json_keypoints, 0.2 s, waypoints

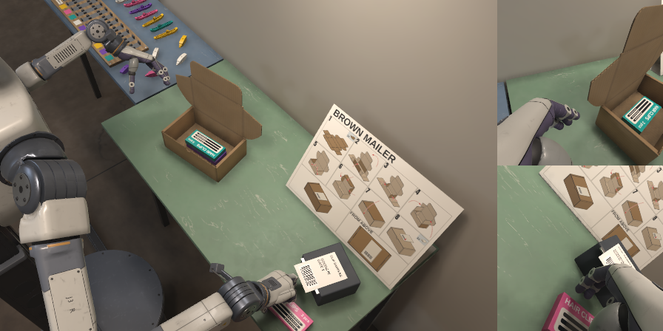R 364 -531 819, 6 -13 -99, 100 5 5, 68, tips 15 5 125, 24 88 125, 6 89 125, -10 40 66, -21 39 60. L 494 220 918, -23 -61 -76, -97 24 10, 96, tips 15 12 123, 21 -106 124, 4 -106 125, -12 -106 122, -28 -105 102. Base. Camera 59 -784 1927, 38 45 -81, 76 -65 0
{"right": {"points": [356.8, -514.6, 937.6, 319.8, -533.1, 816.7, 407.7, -528.4, 821.2], "thumb": [14.8, 5.3, 124.6], "index": [23.8, 88.3, 125.4], "middle": [6.4, 88.7, 125.2], "ring": [-10.2, 40.4, 65.8], "little": [-21.2, 38.7, 60.0]}, "left": {"points": [521.8, 293.1, 1009.5, 438.0, 234.1, 924.4, 550.0, 206.5, 912.3], "thumb": [15.1, 12.0, 122.9], "index": [20.9, -105.5, 124.3], "middle": [3.6, -106.0, 125.0], "ring": [-12.4, -106.4, 121.7], "little": [-27.9, -104.7, 102.0]}, "base": [0.0, 0.0, 0.000]}

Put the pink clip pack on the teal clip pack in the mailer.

{"right": {"points": [360.3, -514.0, 924.8, 323.2, -532.7, 803.8, 411.7, -527.8, 808.5], "thumb": [14.8, 5.4, 124.6], "middle": [6.5, 89.7, 125.2], "ring": [-10.2, 40.5, 65.4], "little": [-20.9, 38.6, 60.0]}, "left": {"points": [521.8, 292.9, 1009.5, 438.0, 233.9, 924.4, 550.0, 206.2, 912.2], "thumb": [15.1, 12.1, 122.8], "index": [20.6, -105.0, 124.1], "middle": [3.6, -106.2, 125.0], "ring": [-12.1, -107.3, 121.6], "little": [-27.8, -105.0, 102.1]}, "base": [0.0, 0.1, 0.000]}
